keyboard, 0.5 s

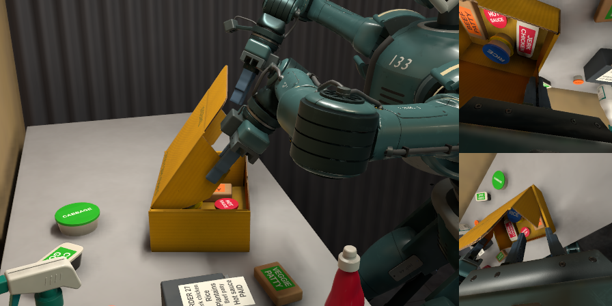R 19 370 1127, -42 87 -25, 15 34 93, 40. L -26 425 873, -60 80 1, 4 3 -100, 2. Base. Camera 577, 0 40 92, 100 0 0

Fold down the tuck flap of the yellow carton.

R> d6 r11 w11 k17 e2 l11 L> x2
